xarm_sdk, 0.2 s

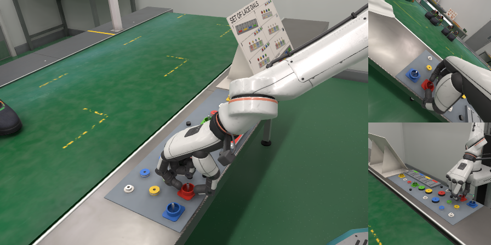R 552 445 6, 0 0 -100, 95 30 0, 14, tips 24 41 155, 24 91 156, 9 62 97, -14 58 86, -31 57 78. Camera 183 839 551, 57 -61 -55, -76 -65 -6
arm.set_servo_cartesian([551.8, 445.0, 6.0, 180.0, -0.2, 107.3])
arm.set_gripper_position(86)
arm.move_thumb(23.9, 41.3, 154.5)
arm.move_index(24.5, 90.8, 156.4)
arm.move_middle(8.8, 62.1, 96.8)
arm.move_ring(-13.8, 57.6, 86.4)
arm.move_little(-30.5, 57.5, 78.2)

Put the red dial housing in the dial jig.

arm.set_servo_cartesian([553.4, 436.2, 20.6, 180.1, 0.6, 108.0])
arm.set_gripper_position(69)
arm.move_thumb(24.9, 43.3, 153.4)
arm.move_index(24.5, 89.0, 155.8)
arm.move_middle(8.8, 62.6, 95.8)
arm.move_ring(-13.9, 58.7, 85.2)
arm.move_little(-29.8, 57.5, 77.2)
